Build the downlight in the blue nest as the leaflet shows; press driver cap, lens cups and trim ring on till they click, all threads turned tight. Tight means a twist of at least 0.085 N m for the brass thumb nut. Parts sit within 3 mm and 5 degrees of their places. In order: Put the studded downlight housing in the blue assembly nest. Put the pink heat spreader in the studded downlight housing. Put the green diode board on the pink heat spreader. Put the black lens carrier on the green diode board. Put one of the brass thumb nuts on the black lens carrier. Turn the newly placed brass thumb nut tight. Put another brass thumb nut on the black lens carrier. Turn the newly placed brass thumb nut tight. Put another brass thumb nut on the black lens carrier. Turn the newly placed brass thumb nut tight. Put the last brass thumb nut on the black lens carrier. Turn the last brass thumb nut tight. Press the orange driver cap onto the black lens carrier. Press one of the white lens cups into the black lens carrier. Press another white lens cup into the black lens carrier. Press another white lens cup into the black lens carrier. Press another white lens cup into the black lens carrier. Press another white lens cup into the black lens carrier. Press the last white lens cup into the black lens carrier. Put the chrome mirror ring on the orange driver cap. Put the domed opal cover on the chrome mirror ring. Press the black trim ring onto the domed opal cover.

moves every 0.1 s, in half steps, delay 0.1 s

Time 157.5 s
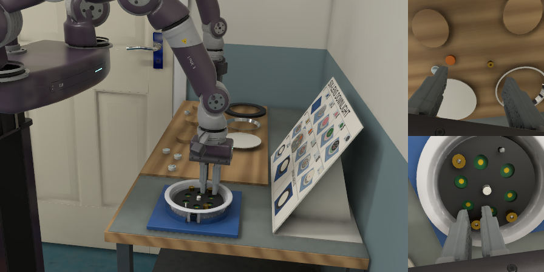C520 R507625490499600500400499497017e467511486 L509603611500600499545501589072e479483597

R504498500498408499500
R503498502498430499500
R502498501500454500490
R498498499500476500500
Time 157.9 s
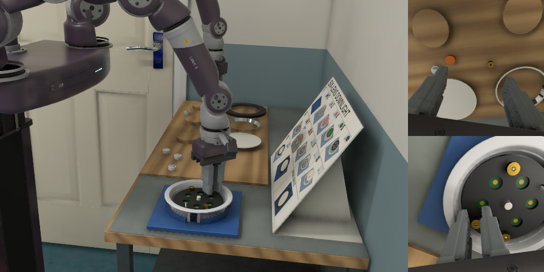C520 R508625491499600499420499439017e467512486 L509603611500600499545501589072e479483597

hold
hold
R497498498501510498495
R495500497501550498500
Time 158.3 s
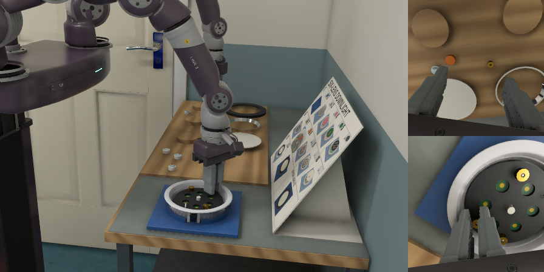C520 R508625491499600499424499435012e467511486 L509603611500600499545501589072e479483597

R490500496502594501500
R488500497502616501500
R489498498500620500500
R488498500499618502500
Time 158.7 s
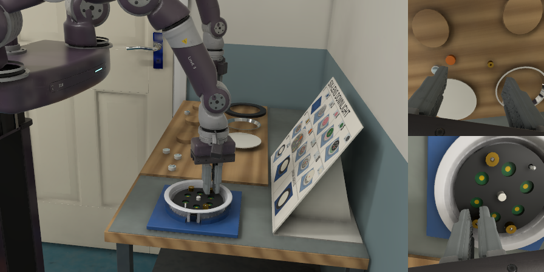C520 R507625490500600500400500499012e466510486 L509603611500600499545501589072e479483597

R489498503502618501500
R491498504502620501500
R491498506502618501500
R493498507502620501500
